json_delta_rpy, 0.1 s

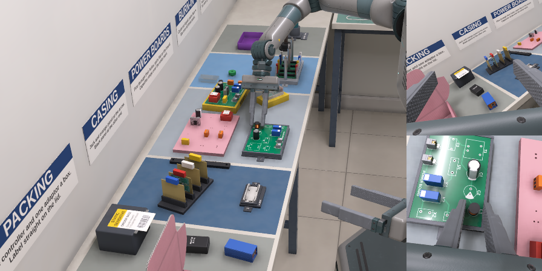R 578 -152 797, 10 55 -83, 98 -18 0, 28. L 381 593 1038, 82 -57 -7, -57 -77 -28, 128. Base. Camera 549 1652 1871, 11 -84 -53, -99 -8 -7

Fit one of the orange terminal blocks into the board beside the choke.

{"right": {"position": {"x": 2.8, "y": 0.6, "z": 15.6}, "rotation": {"roll": -0.4, "pitch": 0.2, "yaw": 0.0}}}
